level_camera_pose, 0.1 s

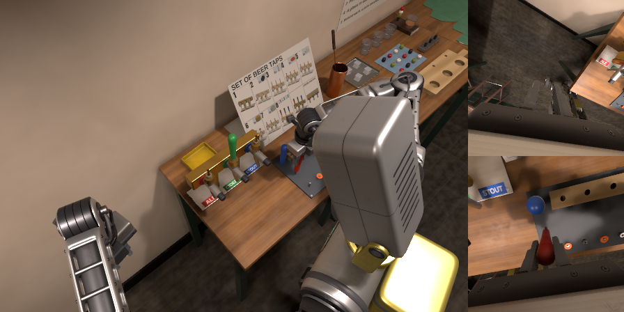R 207 950 636, 0 100 0, 76 0 65, 26. L -266 699 215, 0 100 0, 59 0 81, 26. Base. Camera 1052, -2 82 57, 100 3 0
R552737409500600500576500565026 L434675304500600500559500581026 B500500500

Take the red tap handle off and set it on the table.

R551739409500600500576500565001
